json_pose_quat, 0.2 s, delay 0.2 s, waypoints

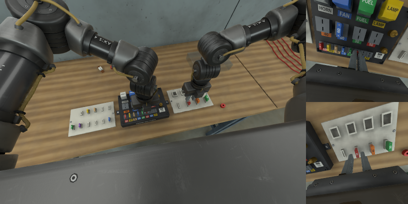R 395 -250 67, 0 0 -100, 6 -100 0, 23. L 366 -18 67, 0 0 -100, 7 -100 0, 4. Base. Camera 115 -10 604, 47 -8 -88, -16 -99 0
{"right": {"position": [0.395, -0.250, 0.067], "rotation": [0.001, 0.999, 0.032, -0.002], "gripper": 0.023}, "left": {"position": [0.366, -0.018, 0.067], "rotation": [0.002, -0.999, -0.035, 0.002], "gripper": 0.004}, "base": [0.000, 0.000, 0.000]}

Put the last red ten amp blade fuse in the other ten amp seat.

{"right": {"rotation": [0.002, 1.000, 0.029, -0.001]}, "left": {"position": [0.365, -0.019, 0.052], "rotation": [0.002, -0.999, -0.032, 0.002], "gripper": 0.000}, "base": [0.000, 0.000, 0.001]}
